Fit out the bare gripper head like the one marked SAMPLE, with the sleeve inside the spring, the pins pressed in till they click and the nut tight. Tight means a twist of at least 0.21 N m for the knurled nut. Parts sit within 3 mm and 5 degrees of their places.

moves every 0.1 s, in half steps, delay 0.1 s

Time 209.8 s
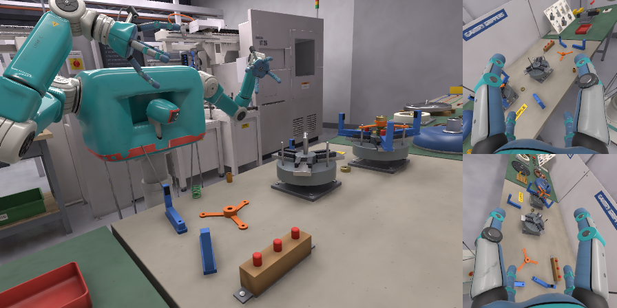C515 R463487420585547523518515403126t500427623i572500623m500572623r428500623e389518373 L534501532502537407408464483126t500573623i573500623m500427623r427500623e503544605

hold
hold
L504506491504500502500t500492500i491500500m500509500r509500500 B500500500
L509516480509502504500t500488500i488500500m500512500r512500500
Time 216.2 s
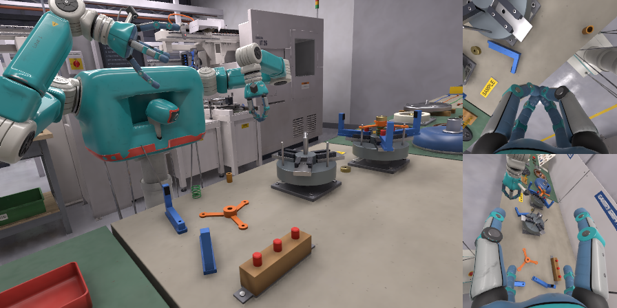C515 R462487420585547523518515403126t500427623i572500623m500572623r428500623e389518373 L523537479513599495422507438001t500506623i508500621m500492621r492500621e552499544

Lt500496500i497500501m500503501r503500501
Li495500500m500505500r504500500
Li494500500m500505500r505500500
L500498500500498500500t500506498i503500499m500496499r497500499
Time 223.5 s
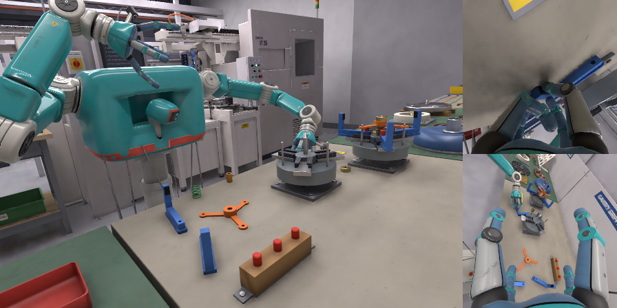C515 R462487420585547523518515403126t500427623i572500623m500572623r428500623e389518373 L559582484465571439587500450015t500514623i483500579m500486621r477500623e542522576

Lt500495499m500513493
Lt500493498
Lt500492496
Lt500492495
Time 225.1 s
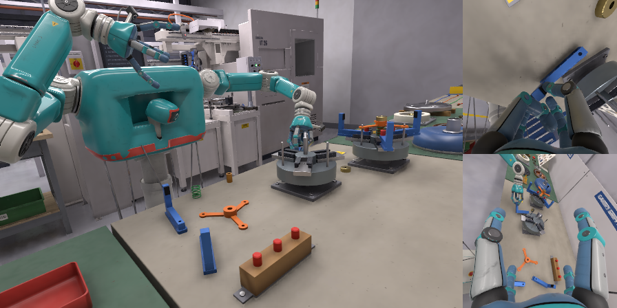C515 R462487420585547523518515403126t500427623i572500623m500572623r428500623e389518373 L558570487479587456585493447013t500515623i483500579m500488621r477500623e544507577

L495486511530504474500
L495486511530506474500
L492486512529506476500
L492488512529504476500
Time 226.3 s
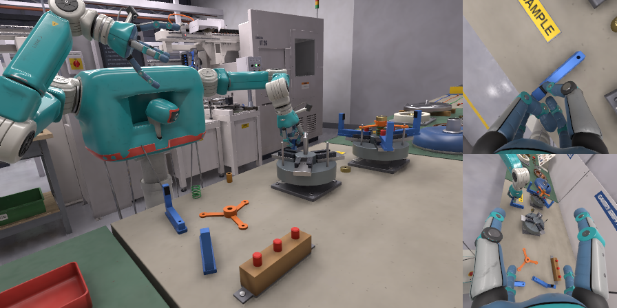C515 R462487420585547523518515403126t500427623i572500623m500572623r428500623e389518373 L556564496532592521572490431013t500515623i483500579m500489621r477500623e551506557

L492488512531504479500e508484449
L492490512531504479500e506478443
L495490511531504479500e504480447
L495490511529504480500e503478451
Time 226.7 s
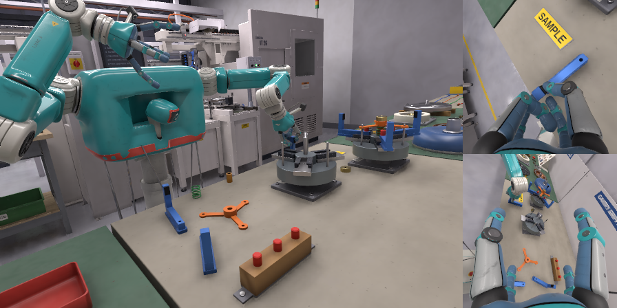C515 R462487420585547523518515403126t500427623i572500623m500572623r428500623e389518373 L555562498545581538569495428013t500515623i483500579m500489621r477500623e552503546

L494492508520502485500e500474456
L495494506513500491500e499478469
L498494504506500496500
hold
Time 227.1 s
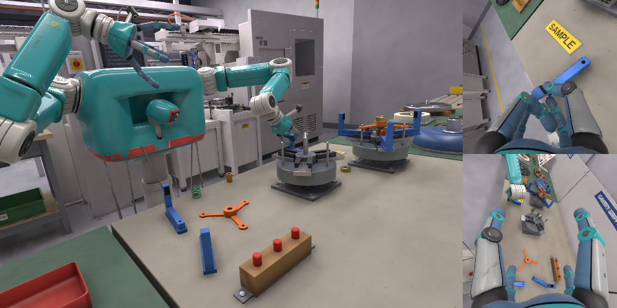C515 R462487420585547523518515403126t500427623i572500623m500572623r428500623e389518373 L555561500554568550568500426013t500515623i483500579m500489621r477500623e552499536

hold
hold
Re500500500 L499500502488498501500e499486511
L498504504479498503500e500474524
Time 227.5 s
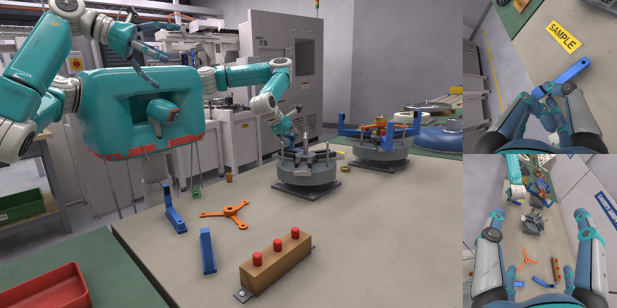C515 R462487420585547523518515403126t500427623i572500623m500572623r428500623e389518373 L555561501554567550568500426013t500515623i483500579m500489621r477500623e552498536

L498508505472498505500
L500512504469498506500
L498512504476500504500
L499508502486500502500
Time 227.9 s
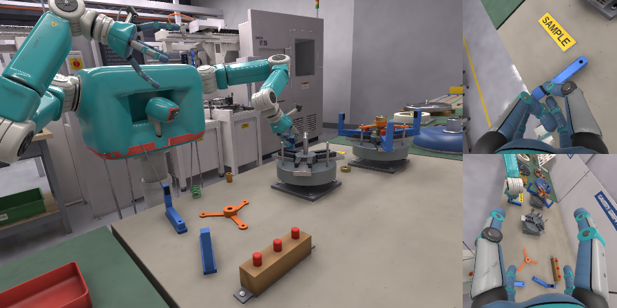C515 R462487421585547523518515403126t500427623i572500623m500572623r428500623e388518374 L555564501551579535569487429013t500515623i483500579m500489620r477500623e552495544

L499508502
L499506502
hold
hold
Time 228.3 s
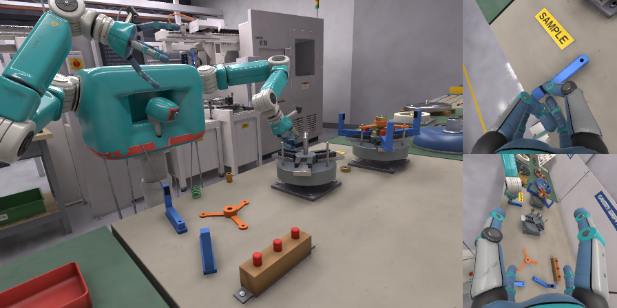C515 R462487420585547523518515403126t500427623i572500623m500572623r428500623e388518374 L555566501550581532569485430013t500515623i483500579m500489620r477500623e552495546

Lt500507500m500497499
Lt500512499m500493499
Lt500510497
Lt500509499m500493499
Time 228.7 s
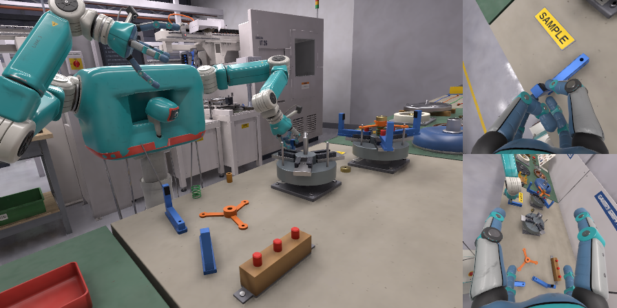C515 R462487421585547523518515403126t500427623i572500623m500572623r428500623e388518374 L555566501550580532569485430024t500523622i483500579m500486619r477500623e552495546

Lt500502501m500490502
Lt500499502m500491503
hold
Lt500498501m500498502
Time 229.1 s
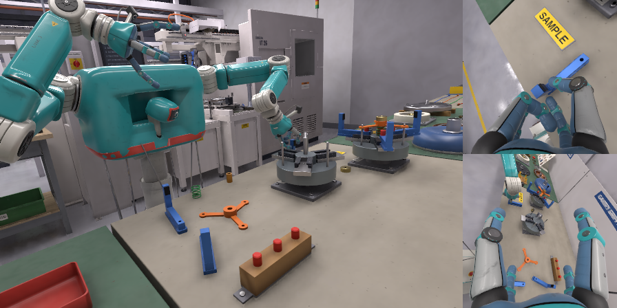C515 R462487420585547523518515403126t500427623i572500623m500572623r428500623e388518374 L555566501550580532569485429037t500527623i483500579m500476621r477500623e552495546

hold
hold
hold
L498488499
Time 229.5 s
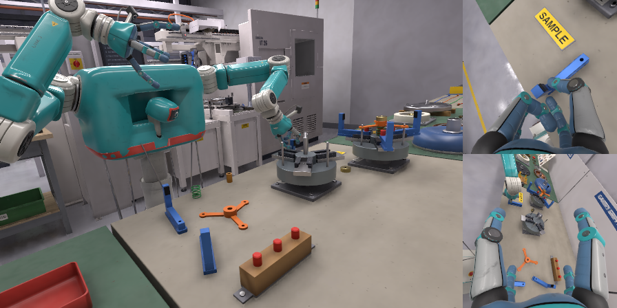C515 R462487420585547523518515403126t500427623i572500623m500572623r428500623e388518374 L555566501550580532569485429037t500525623i483500579m500475623r477500623e552495546

L496474498
L495456498
L493446497
L492452498
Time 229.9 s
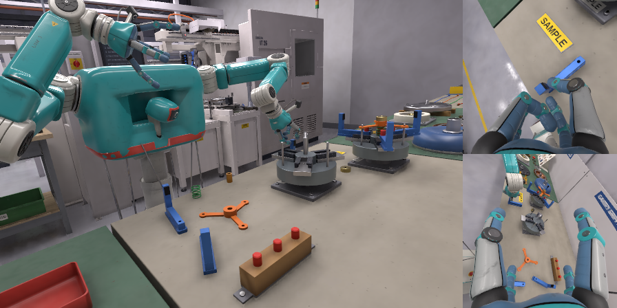C515 R462487420585547523518515403126t500427623i572500623m500572623r428500623e388518374 L554559500550580532569485429037t500525623i483500579m500475623r477500623e552493547

L494466499
L497482501
hold
hold
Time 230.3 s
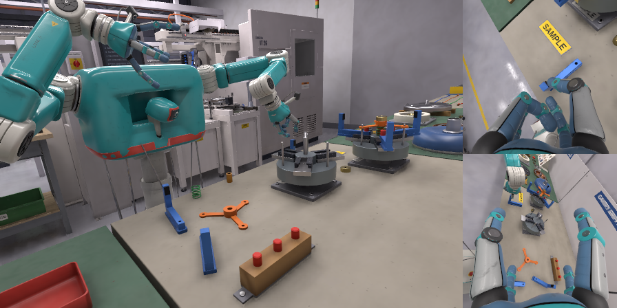C515 R462487420585547523518515403126t500427623i572500623m500572623r428500623e388518374 L553554500550580532569485429037t500525623i483500579m500475623r477500623e551489548

L500498500496500505500i509500521r498500500
L499500502490502508500i542500544
L499502506483504514500i534500538
L500504509478506519500i534500524
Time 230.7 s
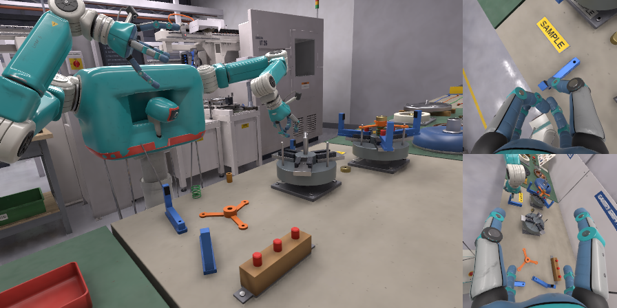C515 R462487420585547523518515403126t500427623i572500623m500572623r428500623e388518374 L553554500547584527569484429037t500525623i499500609m500475623r476500623e551489550

L501504507474506523500i518500508
L501504507471506524500i510500503
L501504507472506522500
L501504507475506521500
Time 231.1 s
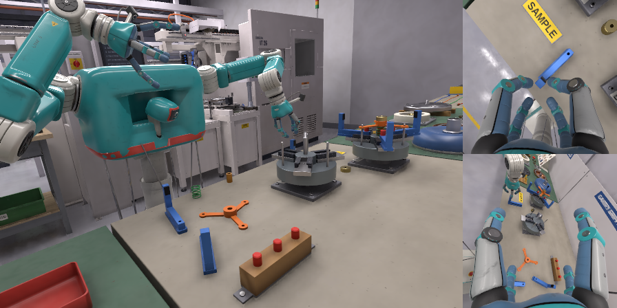C515 R462487420585547523518515403126t500427623i572500623m500572623r428500623e388518374 L553556501532594508569482430037t500525623i524500623m500475623r475500623e548486564

L502502505480506515500
L500500504488504508500
L499498502494502504500
hold
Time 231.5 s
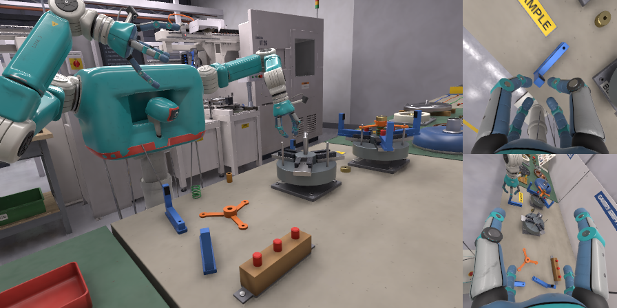C515 R462487421585547523518515403126t500427623i572500623m500572623r428500623e388518374 L553557502523597495568480430037t500525623i525500623m500475623r475500623e543484573

hold
hold
L503512503500496500500t500494500i495500500m500504501r505500500
L508526506500494500500
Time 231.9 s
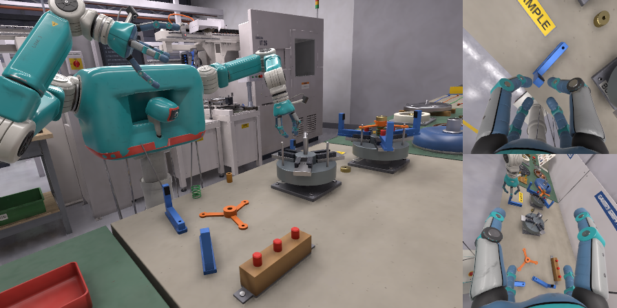C515 R462487421585547523518515403126t500427623i572500623m500572623r428500623e388518374 L553557501522597494568480430037t500525623i525500623m500475623r475500623e543484574

L509534504500494500500t500494500m500504500r505500500
L508534502t500494500i495500500m500506500r505500500
L505526498500498500500t500495500i495500500m500506500r505500500
L503516499t500499500i495500500r505500500
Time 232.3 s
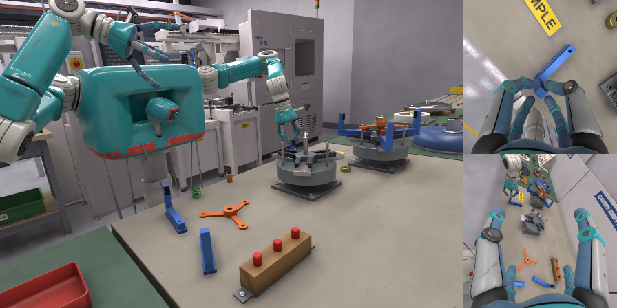C515 R462487421585547523518515403126t500427623i572500623m500572623r428500623e388518374 L555564502522597495571480432026t500518623i520500623m500479623r480500623e544487573

L502506501i495500500m500506500r505500500
Li495500500m500506500r506500500
Li495500500m500506500r506500500
Li495500500m500501500r501500500
